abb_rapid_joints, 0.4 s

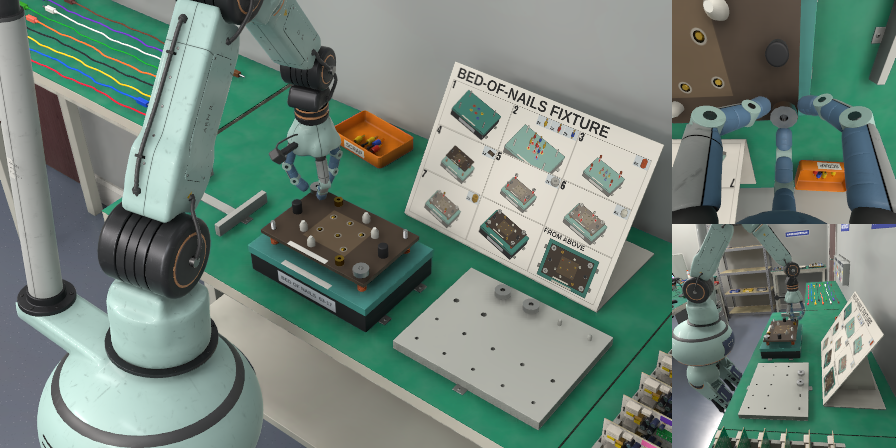R joints -13 24 114 -3 35 -42, 420 104 913, 0 0 -100, 54 84 0, 33, tips 0 -24 146, 21 12 147, -21 12 147. Torso joints 281. Base. Camera -673 -949 2081, 56 52 -64, 65 -76 -5
MoveAbsJ [-13.4,24.1,113.8,-2.8,34.8,-42.0], vmax, fine, tool0;
g_MoveTo 32.5;
Set_thumb [0.0,-23.7,146.4];
Set_index [21.3,12.0,146.9];
Set_middle [-21.3,12.4,146.9];
Set_torso [281.2];
Set_base [0.0,0.0,0.0];

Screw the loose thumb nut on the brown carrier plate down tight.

MoveAbsJ [-13.5,24.1,114.0,-3.3,34.5,-96.9], vmax, fine, tool0;
g_MoveTo 31.9;
Set_thumb [0.0,-23.9,146.4];
Set_index [21.2,11.9,146.9];
Set_middle [-20.9,12.2,146.5];
Set_base [-0.2,0.0,0.0];
